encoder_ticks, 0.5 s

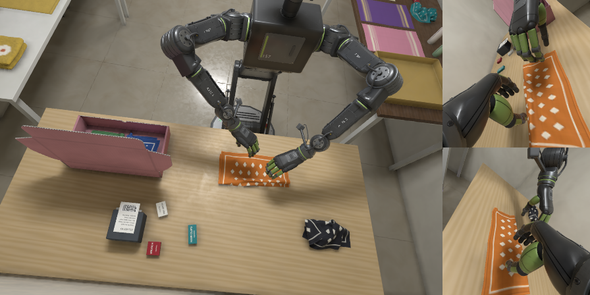R joints 115 35 -144 113 35 -3 56, 457 -88 114, 16 10 -98, 37 92 15, 50, tips 15 14 124, 21 80 125, 4 79 125, -13 80 122, -27 82 110. L joints 112 19 -147 89 27 11 76, 542 43 112, 14 -10 -99, -36 92 -14, 51, tips 15 -14 125, 21 -79 125, 4 -80 125, -12 -80 122, -28 -82 109. Torso joints 433. Base. Camera 932 -258 1082, -43 6 -90, -8 99 10
3360,2451,404,3329,2447,2017,2682,50,15,14,124,21,80,125,4,79,125,-13,80,122,-27,82,110,3324,2260,379,3066,2352,2173,2909,51,15,-14,125,21,-79,125,4,-80,125,-12,-80,122,-28,-82,109,433,0,0,2048

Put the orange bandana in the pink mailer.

3340,2237,377,3189,2171,2149,2938,50,15,14,124,21,80,125,4,80,125,-13,80,122,-27,81,109,3233,2090,379,2805,2148,2378,3035,51,15,-14,125,21,-79,125,4,-80,126,-12,-79,122,-28,-82,109,434,0,0,2048
